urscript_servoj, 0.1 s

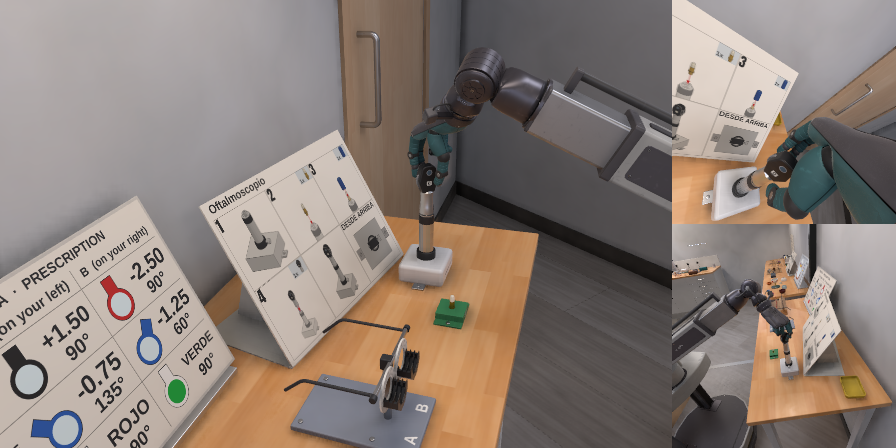R joints -21 116 114 -25 -88 39, 655 162 219, 0 0 -100, 92 -40 0, 40, tips 15 21 122, 24 76 123, 6 75 123, -9 31 78, -18 32 70. Torso joints 510. Base. Camera 125 1098 646, 57 -70 -44, -79 -61 -5
servoj([-0.3674, 2.0226, 0.114, -0.4372, -1.5389, 0.6830])
rq_move(147)
set_thumb([0.015, 0.021, 0.122])
set_index([0.024, 0.076, 0.123])
set_middle([0.006, 0.075, 0.123])
set_ring([-0.009, 0.031, 0.078])
set_little([-0.018, 0.032, 0.070])
set_torso([0.510])
set_base([0.000, 0.000, 0.0000])

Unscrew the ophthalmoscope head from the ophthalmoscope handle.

servoj([-0.3523, 2.0148, 0.117, -0.4282, -1.5242, 0.6723])
rq_move(149)
set_index([0.024, 0.074, 0.123])
set_middle([0.006, 0.074, 0.122])
set_little([-0.018, 0.033, 0.071])
set_base([0.000, 0.000, 0.0005])
